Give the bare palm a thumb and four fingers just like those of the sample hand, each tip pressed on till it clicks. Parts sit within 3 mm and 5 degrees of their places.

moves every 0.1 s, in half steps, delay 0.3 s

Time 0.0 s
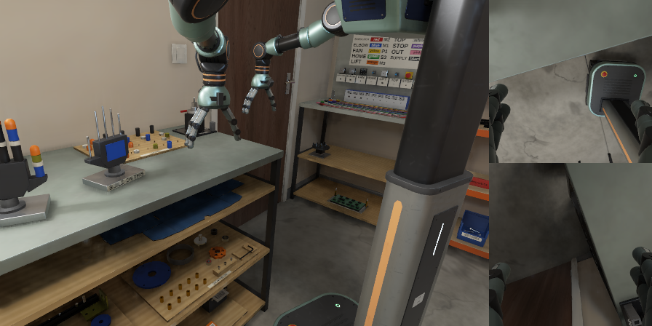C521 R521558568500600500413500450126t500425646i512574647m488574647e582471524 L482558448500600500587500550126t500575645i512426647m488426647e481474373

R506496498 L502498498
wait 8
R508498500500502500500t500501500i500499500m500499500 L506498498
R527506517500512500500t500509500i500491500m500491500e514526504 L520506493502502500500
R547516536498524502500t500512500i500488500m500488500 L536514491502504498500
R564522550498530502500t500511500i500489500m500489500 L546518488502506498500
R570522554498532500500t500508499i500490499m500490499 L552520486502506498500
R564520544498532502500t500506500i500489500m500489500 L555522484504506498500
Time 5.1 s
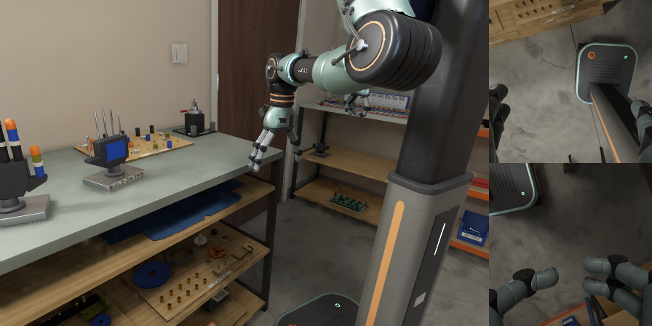C521 R620560557498600505461494592021t500480630i512519630m488519630e672518496 L525567432500600500585500552126t500575645i512426647m488426647e553498359

B505493544
B506492549
B506491556
B506490560
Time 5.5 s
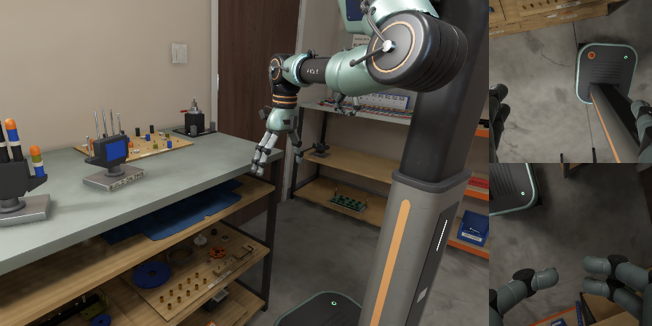C521 R608560561497600505452495588021t500480630i512519630m488519630e666518505 L527567427500600500580500560126t500575645i512426647m488426647e562498357

B507490565
B508489571
B509489573
B509488578
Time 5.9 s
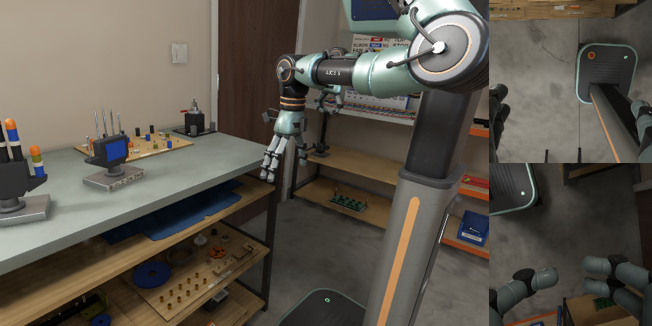C521 R588560565496600504437495578021t500480630i512519630m488519630e654518520 L532567419500600500568500573126t500575645i512426647m488426647e579498356

B509487580
B509487582
B510487586
B510487586
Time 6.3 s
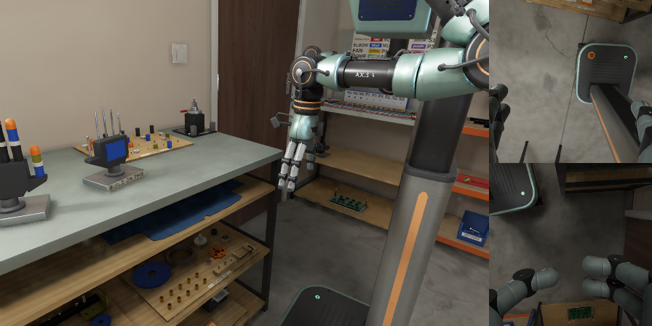C521 R561560565496600503422495562021t500480630i512519630m488519630e636518536 L539567410500600500550500587126t500575645i512426647m488426647e598498359

B510487586
B511486589
B510486586
B510487585
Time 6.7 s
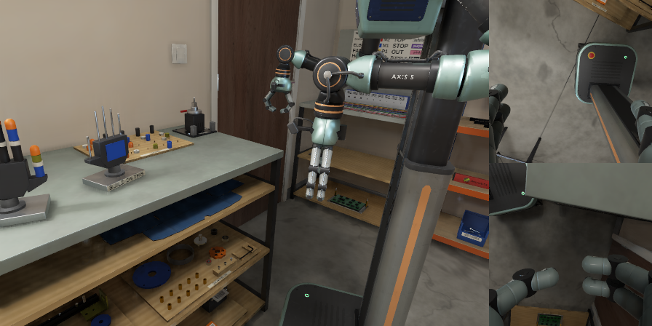C521 R532560557495600502409495540021t500480630i512519630m488519630e612518548 L549567401500600500526500596126t500575645i512426647m488426647e620498367

B510487586
B509487581
L501500497 B509487581
B509488578
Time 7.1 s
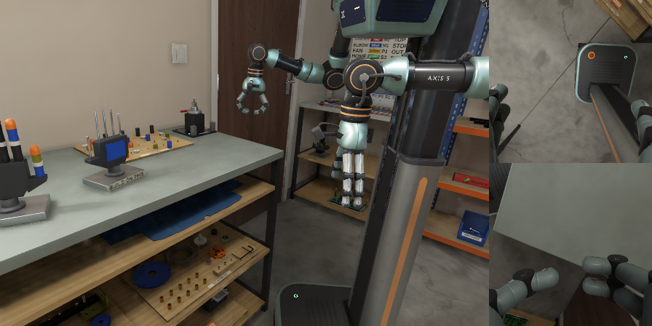C521 R508560545495600501402495519021t500480630i512519630m488519630e591518553 L560567397500600500504500600126t500575645i512426647m488426647e634498377

B509489573
B508489568
B507490566
B507491561
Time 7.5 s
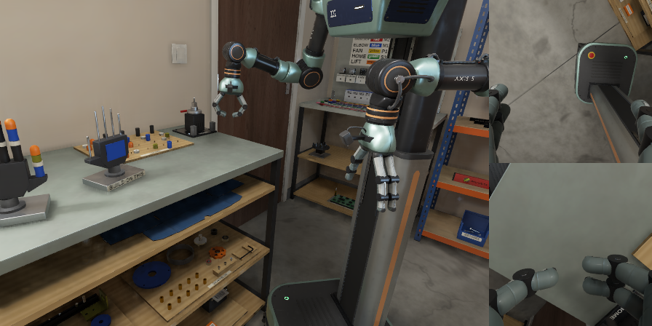C521 R485560525495600499400495494021t500480630i512519630m488519630e561518553 L573567394500600500479500598126t500575645i512426647m488426647e652498396

B506492554
B505492548
B504493543
B504494537
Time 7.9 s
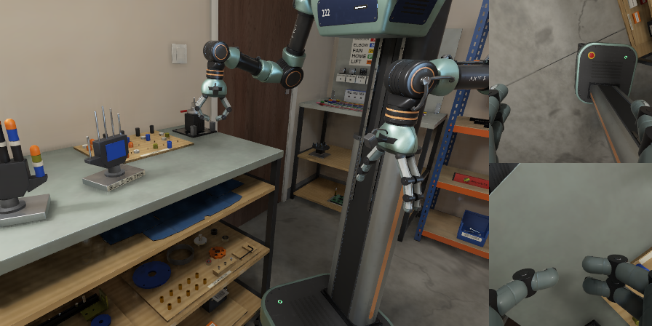C521 R473560507495600498403495476021t500480630i512519630m488519630e542518548 L583567394500600500462500592126t500575645i512426647m488426647e659498411

B503495530
B503496522
B502498515
B501499509
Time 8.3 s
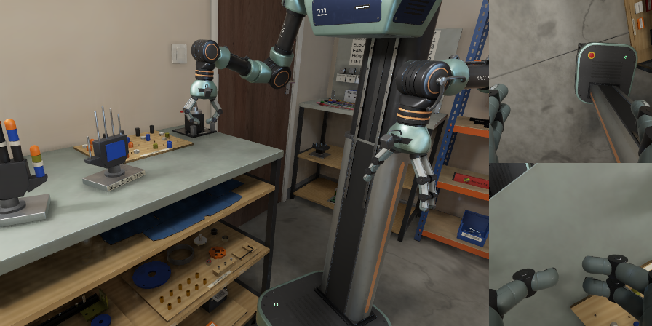C521 R467560495495600498406495465021t500480630i512519630m488519630e531518544 L589567395500600500452500588126t500575645i512426647m488426647e663498420

hold
hold
hold
hold
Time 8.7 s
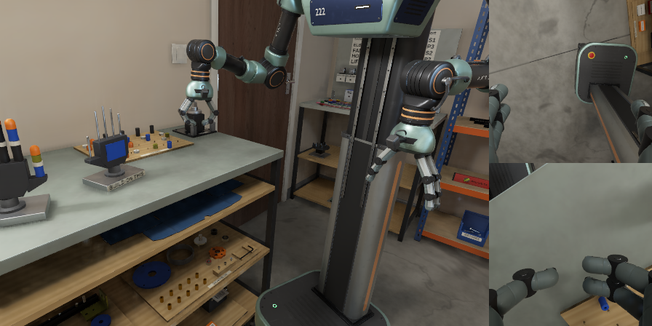C521 R465560491495600498408495462021t500480630i512519630m488519630e528518543 L590567396500600500449500586126t500575645i512426647m488426647e664498423

hold
E499500
E489500
E467499
E438498
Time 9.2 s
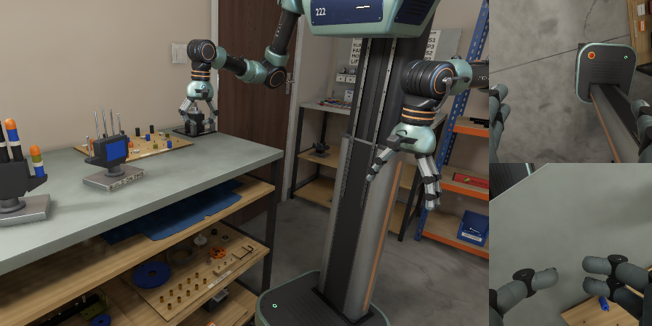C521 R465560492495600498408495462021t500480630i512519630m488519630e528518543 L590567396500600500449500586126t500575645i512426647m488426647e664498423

E407496
E380495
E358494
E341494
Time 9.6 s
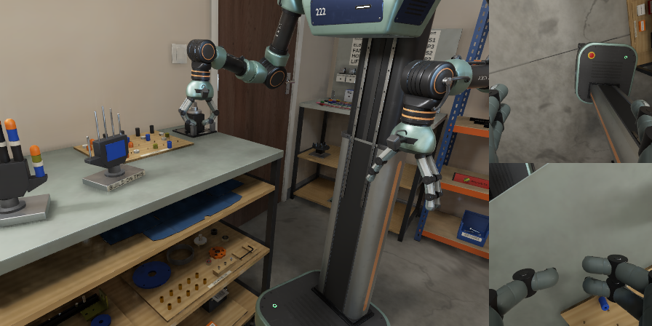C521 R465560492495600498408495462021t500480630i512519630m488519630e528518543 L590567396500600500449500586126t500575645i512426647m488426647e664498423

E334494
E333494
E341494
E357494
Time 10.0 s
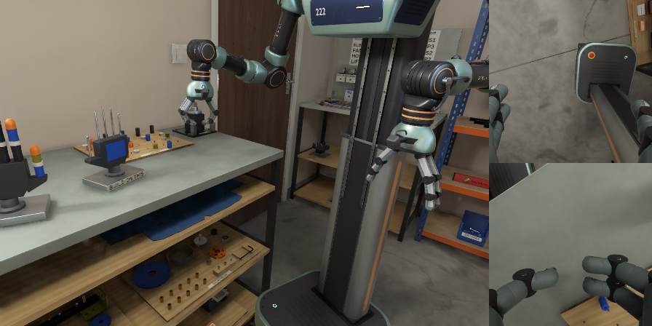C521 R465560492495600498408495462021t500480630i512519630m488519630e528518543 L590567396500600500449500586126t500575645i512426647m488426647e664498423

E379495
E407496
E440498
hold
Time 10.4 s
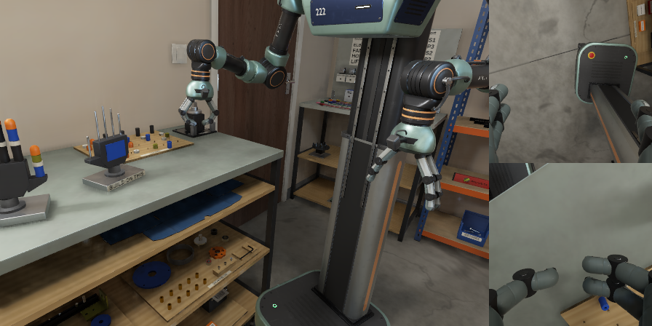C521 R465560492495600498408495462021t500480630i512519630m488519630e528518543 L590567396500600500449500586126t500575645i512426647m488426647e664498423

hold
hold
hold
hold
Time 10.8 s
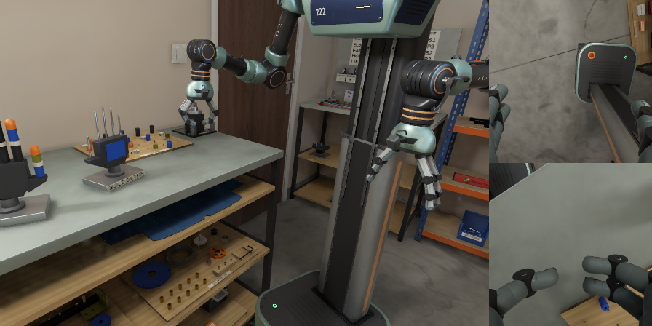C521 R465560492495600498408495462021t500480630i512519630m488519630e528518543 L590567396500600500449500586126t500575645i512426647m488426647e664498423

hold
R499500504
R485506524
R469512551
R453518571
R445520582
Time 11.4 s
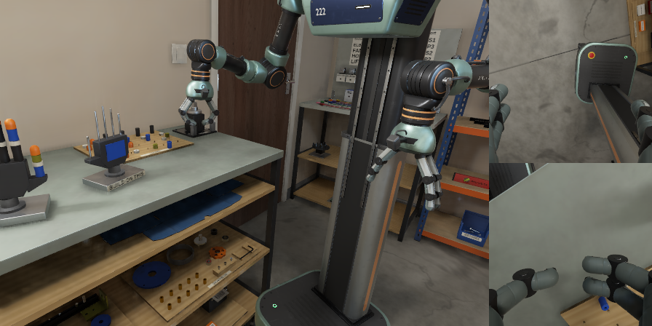C521 R465560492495600498408494462021t500480630i512519630m488519630e526517545 L590567396500600500449500586126t500575645i512426647m488426647e664498423

R442522591
R442522591
R442522589
R444522589
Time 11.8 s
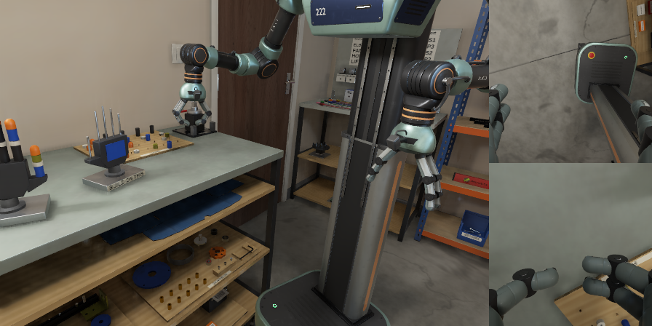C521 R455564508495600498408495462021t500480630i512519630m488519630e518505561 L590567396500600500449500586126t500575645i512426647m488426647e664498423

R442522589
R442520589
R442522589
R444522589
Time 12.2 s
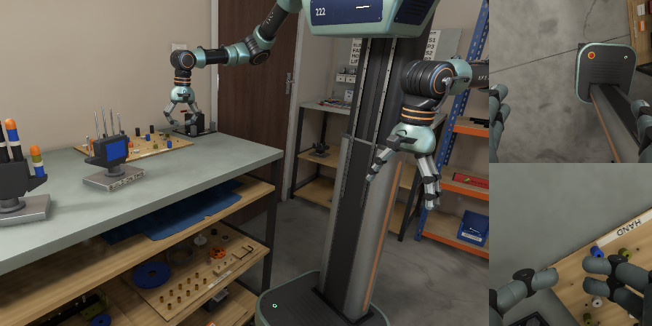C521 R442569527496600497407495462021t500480630i512519630m488519630e512495568 L590567396500600500449500586126t500575645i512426647m488426647e664498423

R448520578
R453518571502500502500
R463516556
R474512542
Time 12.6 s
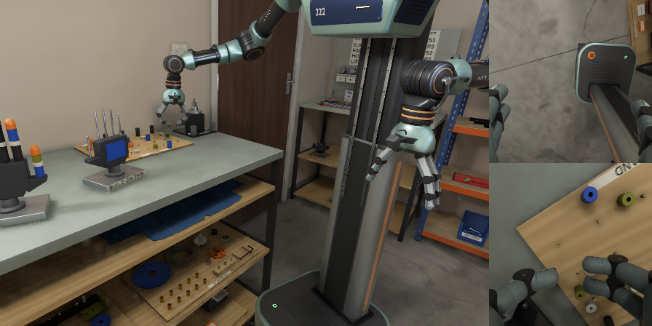C521 R430574546496600497407495462021t500480630i512519630m488519630e506494565 L590567396500600500449500586126t500575645i512426647m488426647e664498423

R487504522
R497500506
hold
hold
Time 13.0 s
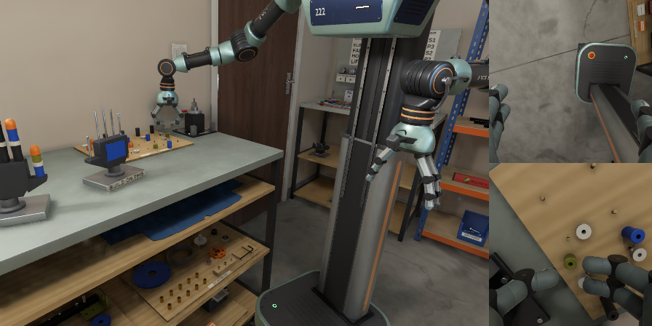C521 R423578557495600497407495462021t500480630i512519630m488519630e501495561 L590567396500600500449501586126t500575645i512426647m488426647e664498423

hold
hold
R502496498
R504494497
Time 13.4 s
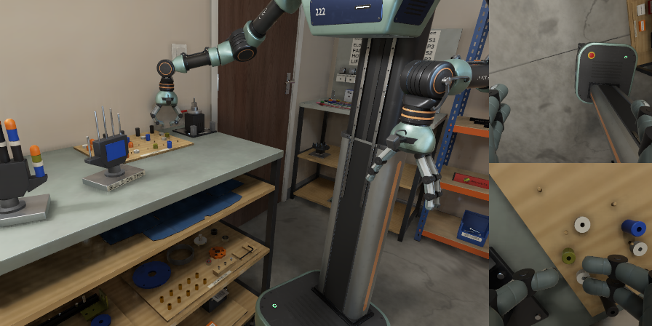C521 R422578557495600498408495462021t500480630i512519630m488519630e501495560 L590567396500600500449501586126t500575645i512426647m488426647e664498423

hold
hold
hold
R502522502500512500500
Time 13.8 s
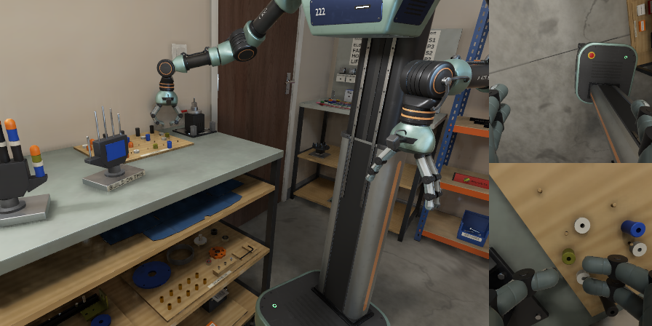C521 R423577557495600498408495462021t500480630i512519630m488519630e501495561 L590567396500600500449501586126t500575645i512426647m488426647e664498423

R503546504500522500500
R502552502500518500500
R500540500
R502526500
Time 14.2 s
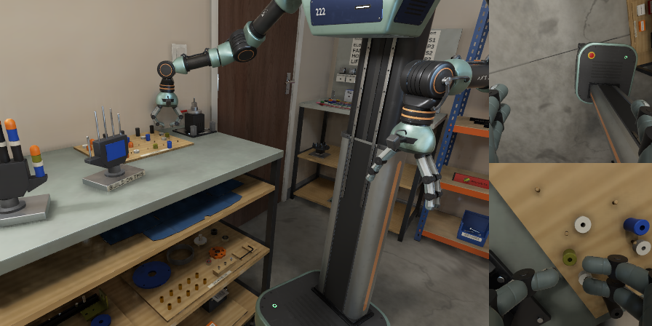C521 R423581558495600498406495467021t500480630i512519630m488519630e501495560 L590567396500600500449501586126t500575645i512426647m488426647e664498423

R502516500
R502506500
hold
hold
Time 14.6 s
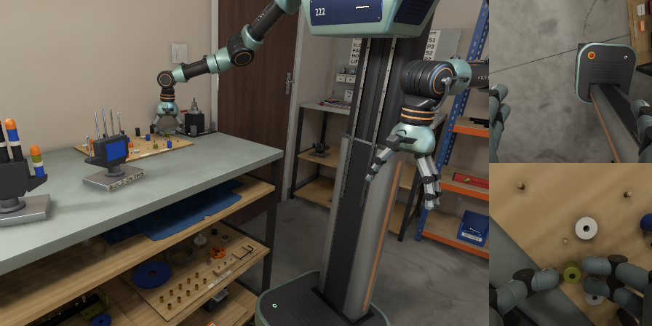C521 R422589558495600498404495473021t500480630i512519630m488519630e498499553 L590567396500600500449501586126t500575645i512426647m488426647e664498423

hold
Rt500506500i500496501m500496501
hold
Ri500495500m500495500
Rt500503500i500495500m500495500
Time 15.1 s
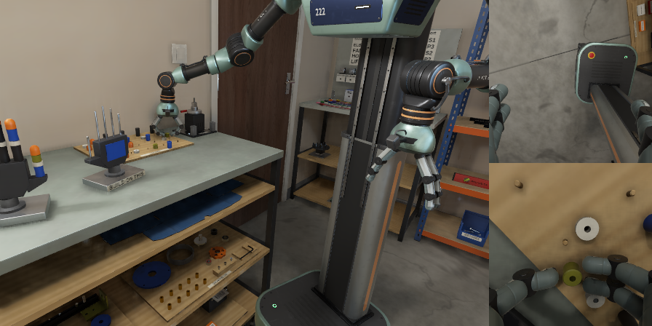C521 R423590558495600498404495473020t500481630i512518630m488518630e498499552 L590567396500600500449501586126t500575645i512426647m488426647e664498423

Rt500503500i500495500m500495500
Ri500495500m500495500
Rt500499499i500499499m500499499
Rt500502497i500498498m500497498
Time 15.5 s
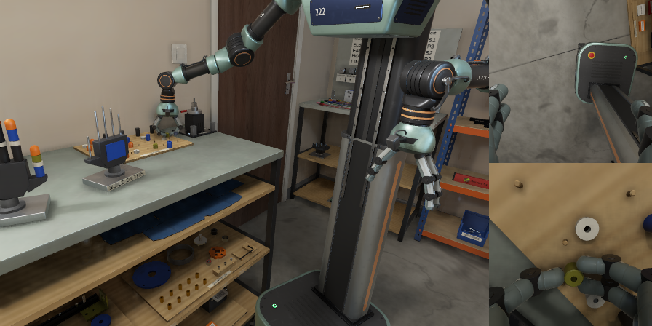C521 R423589558495600498404495473009t500486630i512513631m488513631e498499552 L590567396500600500449501586126t500575645i512426647m488426647e664498423

Rt500506496i500496497m500495497
Rt500507496i500495497m500495497
R502488498t500507497i500494498m500494497
R501470494
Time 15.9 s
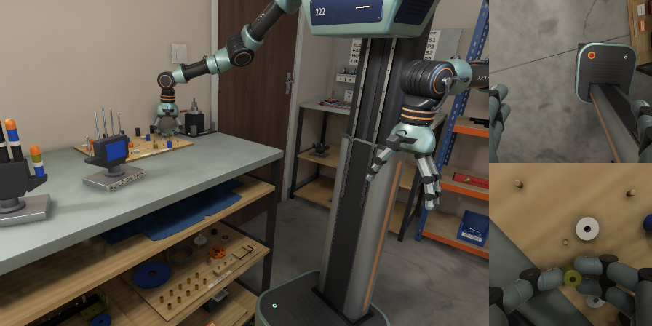C521 R423590558495600498404495473008t500486629i512512630m488512631e498499553 L590567396500600500449501586126t500575645i512426647m488426647e664498423

R500458482500502500500i500494497
R499458462500508500500
R497458438500514500500
R495452420500518502500
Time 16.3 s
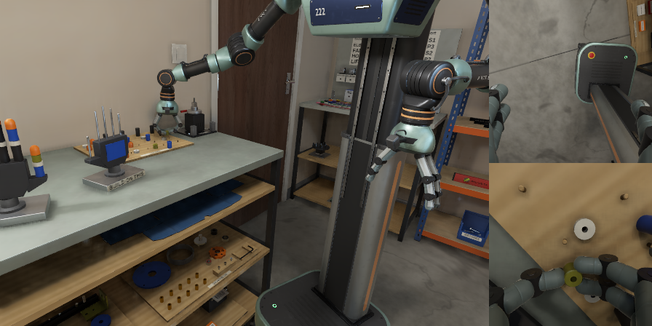C521 R422585556495600499404495473007t500487629i512511631m488512631e500498556 L590567396500600500449501586126t500575645i512426647m488426647e664498423

R494450410500520502500
R495448404500522502500t500506497i500495497
R492448402500522502500t500504498i500496498m500495498
R493450402498520500500
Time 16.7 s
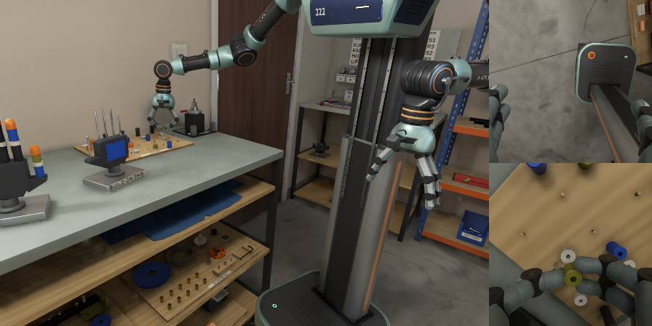C521 R421576541494600500401494485007t500487629i512511631m488512631e501500555 L590567396500600500449501586126t500575645i512426647m488426647e664498423

R492450402498518500500
R492448400500516502500
R492450402500516502500
R494450402500516500500
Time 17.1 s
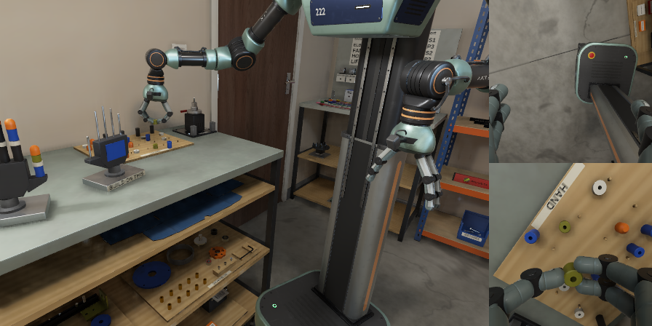C521 R419565521493600500400493500007t500487629i512511631m488512631e499504546 L590567396500600500449501586126t500575645i512426647m488426647e664498423

R495450404500516500500
R492450400500514502500
R492450402500514502500
R494450402500514500500
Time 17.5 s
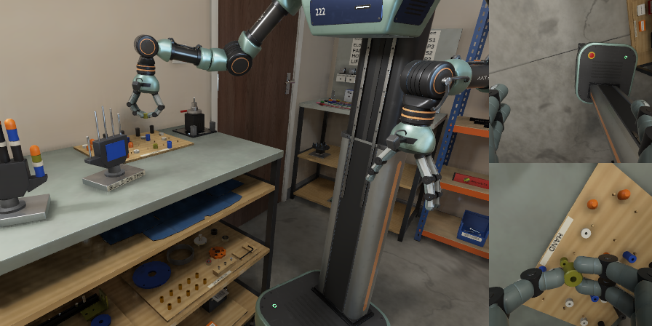C521 R417555500492600501401492512007t500487629i512511631m488512631e494507530 L590567396500600500449501586126t500575645i512426647m488426647e664498423

R495450404500512500500t500505498i500495497m500495497
R494450402500510502500
R494452410500510502500
R494456416500508502500
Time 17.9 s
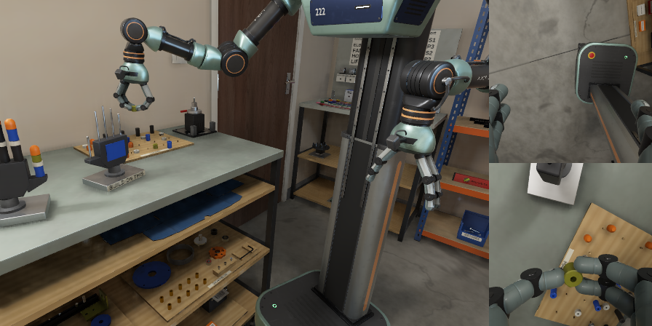C521 R415545479492600502403491521007t500487629i512511631m488512631e490506511 L590567396500600500449501586126t500575645i512426647m488426647e664498423

R496462430500506500500
R499470448
R499478466
R500490486
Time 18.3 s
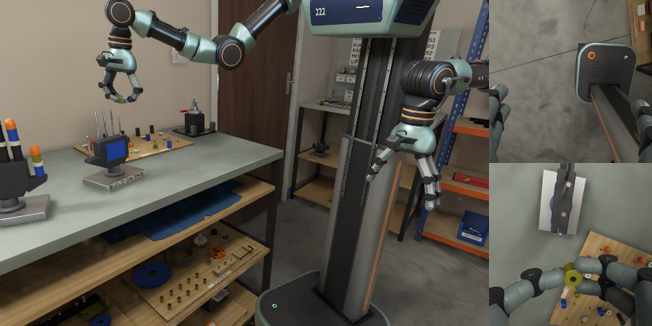C521 R414536462491600503404491527007t500487629i512511631m488512631e487500495 L590567396500600500449500586126t500575645i512426647m488426647e664498423

hold
hold
hold
hold
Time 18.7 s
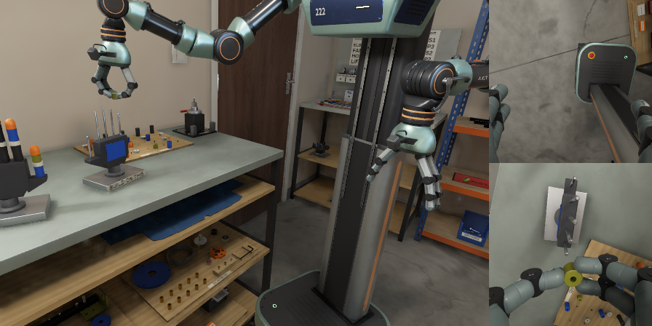C521 R413534457491600503404491527007t500487629i512511631m488512631e486497491 L590567396500600500449500586126t500575645i512426647m488426647e664497423

hold
R503500504
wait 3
R504524499
R506550499
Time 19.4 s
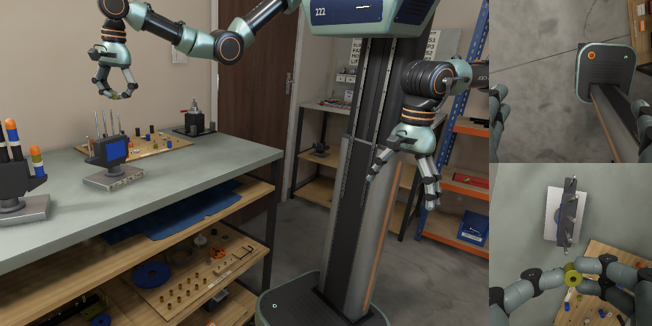C521 R413534457491600503404491527007t500487629i512511631m488512631e486498491 L590567396500600500449500586126t500575645i512426647m488426647e664497423

R506548499
R502524500
R502514502
R502510502
